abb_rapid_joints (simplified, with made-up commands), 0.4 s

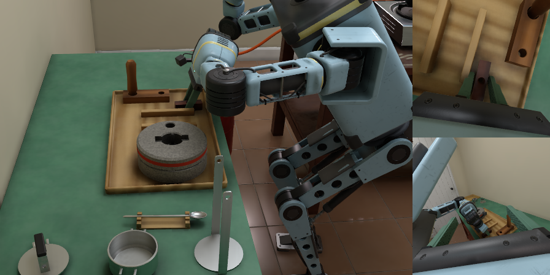R joints 84 34 13 141 -83 81 14, 376 -172 364, 43 90 -7, 90 -43 5, 110. L joints 124 28 -92 121 -114 93 102, 483 86 30, 37 6 -93, 16 -99 0, 32. Torso joints 283. Camera 473 1429 795, -3 -83 -55, -100 2 3
T_ROB_R: MoveAbsJ [84.0,33.9,12.8,141.5,-83.4,80.9,13.6], v10, fine, tool0;
T_ROB_R: g_MoveTo 110.0;
T_ROB_L: MoveAbsJ [123.5,27.9,-91.6,120.9,-113.5,93.4,101.6], v10, fine, tool0;
T_ROB_L: g_MoveTo 31.8;
Set_torso [282.9];

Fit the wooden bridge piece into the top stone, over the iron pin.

T_ROB_L: MoveAbsJ [123.4,28.1,-91.7,121.0,-113.7,93.3,101.6], v10, fine, tool0;
T_ROB_L: g_MoveTo 0.0;
